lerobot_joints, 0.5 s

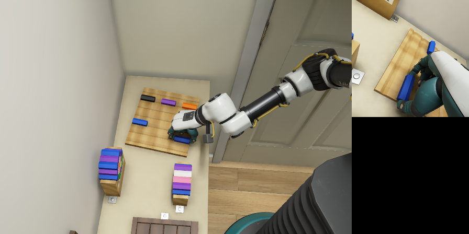R joints -29 44 103 8 -43 59, 318 -471 32, 3 4 -100, 86 -52 0, 33, tips 15 13 124, 15 78 125, 6 43 74, -10 40 66, -21 39 59. Torso joints 452. Camera 533 33 1040, -19 -50 -85, -95 32 2
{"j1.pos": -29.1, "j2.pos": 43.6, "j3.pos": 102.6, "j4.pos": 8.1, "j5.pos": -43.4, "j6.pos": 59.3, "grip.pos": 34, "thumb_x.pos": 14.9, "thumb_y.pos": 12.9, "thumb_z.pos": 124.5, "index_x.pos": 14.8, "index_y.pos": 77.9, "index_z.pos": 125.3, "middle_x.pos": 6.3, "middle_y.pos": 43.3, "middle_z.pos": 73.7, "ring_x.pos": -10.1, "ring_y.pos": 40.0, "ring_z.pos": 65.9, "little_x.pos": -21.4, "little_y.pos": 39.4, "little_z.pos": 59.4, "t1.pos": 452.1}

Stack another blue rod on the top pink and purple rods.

{"j1.pos": -30.0, "j2.pos": 47.9, "j3.pos": 117.6, "j4.pos": 9.1, "j5.pos": -55.9, "j6.pos": 62.5, "grip.pos": 18, "thumb_x.pos": 15.9, "thumb_y.pos": 20.9, "thumb_z.pos": 123.5, "index_x.pos": 15.8, "index_y.pos": 69.9, "index_z.pos": 124.3, "middle_x.pos": 6.3, "middle_y.pos": 43.3, "middle_z.pos": 68.3, "ring_x.pos": -10.0, "ring_y.pos": 39.9, "ring_z.pos": 60.1, "little_x.pos": -20.9, "little_y.pos": 39.4, "little_z.pos": 54.8, "t1.pos": 452.1}
